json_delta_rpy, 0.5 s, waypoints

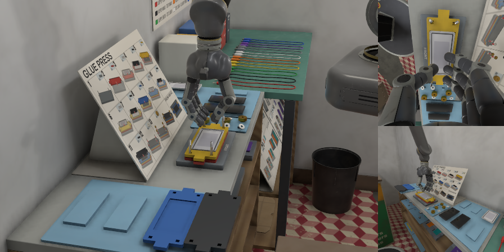R 473 107 99, 0 0 -100, 95 32 0, 10, tips 0 -18 176, 30 15 178, 0 15 178, -30 16 178. Base. Camera -162 1225 616, 49 -78 -39, -85 -52 -1

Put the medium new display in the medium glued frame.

{"arm": {"position": {"x": -0.5, "y": 0.0, "z": 0.5}, "grip": 0.69, "thumb": {"thumb_x": 0.0, "thumb_y": -56.8, "thumb_z": 6.8}, "index": {"index_x": 0.0, "index_y": 79.3, "index_z": -2.0}, "middle": {"middle_x": 0.0, "middle_y": 59.1, "middle_z": 5.0}, "ring": {"ring_x": 0.0, "ring_y": 78.9, "ring_z": -1.9}}, "base": {"forward": -0.1, "left": 0.0, "turn_left": 0.0}}
